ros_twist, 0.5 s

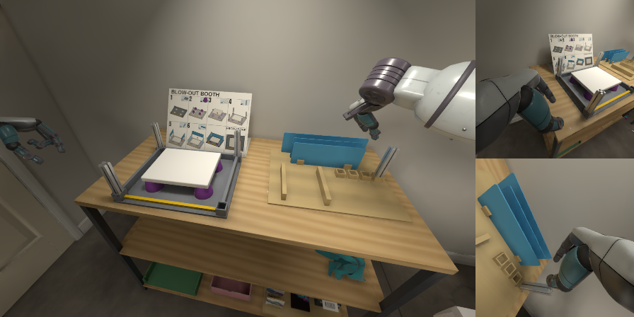R 749 -563 221, -9 -57 -81, 99 -14 0, 21, tips 21 29 153, 23 87 155, 9 54 93. L 823 522 187, -28 -50 -82, -87 49 0, 25, tips 22 -26 154, 22 -90 155, 9 -54 93. Base. Head -9 36. Camera 233 -13 532, 80 -12 -59, -15 -99 0

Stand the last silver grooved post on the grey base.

right_twist: {linear: {x: -0.045, y: -0.136, z: -0.063}, angular: {x: -0.01, y: 0.01, z: -0.30}}
right_gripper: {position: 0.021}
right_thumb: {thumb_x: 0.000, thumb_y: 0.000, thumb_z: 0.000}
right_index: {index_x: 0.000, index_y: 0.000, index_z: 0.000}
right_middle: {middle_x: 0.000, middle_y: 0.000, middle_z: 0.000}
left_twist: {linear: {x: 0.000, y: 0.000, z: 0.000}, angular: {x: 0.00, y: 0.00, z: 0.00}}
left_gripper: {position: 0.025}
left_thumb: {thumb_x: 0.000, thumb_y: 0.000, thumb_z: 0.000}
left_index: {index_x: 0.000, index_y: 0.000, index_z: 0.000}
left_middle: {middle_x: 0.000, middle_y: 0.000, middle_z: 0.000}
cmd_vel: {linear: {x: 0.000, y: 0.000}, angular: {z: 0.000}}
head: {pan: 0.00, tilt: 0.00}
